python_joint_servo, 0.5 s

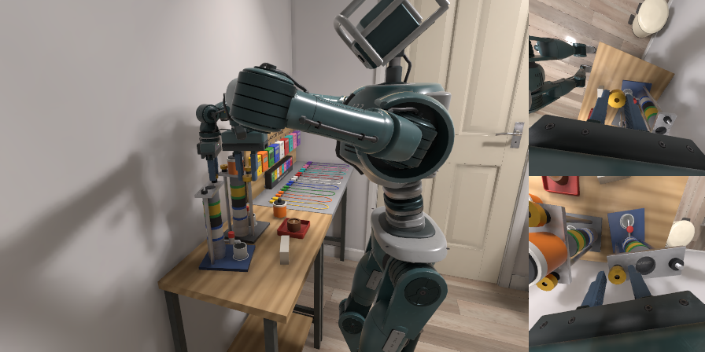R joints 101 15 -106 64 -75 84 -141, 571 -89 298, 1 0 -100, -13 99 0, 39. L joints 112 35 -99 110 109 -88 159, 400 110 362, -1 0 -100, 100 -7 -1, 27. Torso joints 483. Base. Camera 209 846 608, 18 -93 -31, -98 -18 -5
right.servo_j([1.770, 0.264, -1.844, 1.112, -1.303, 1.459, -2.466])
right.gripper.move(0.039)
left.servo_j([1.958, 0.617, -1.725, 1.922, 1.899, -1.534, 2.775])
left.gripper.move(0.027)
torso.move(0.483)
base.move(0.000, 0.000, 0.000)

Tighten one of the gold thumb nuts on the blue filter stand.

right.servo_j([1.761, 0.266, -1.829, 1.112, -1.317, 1.466, -2.370])
right.gripper.move(0.018)
left.gripper.move(0.018)
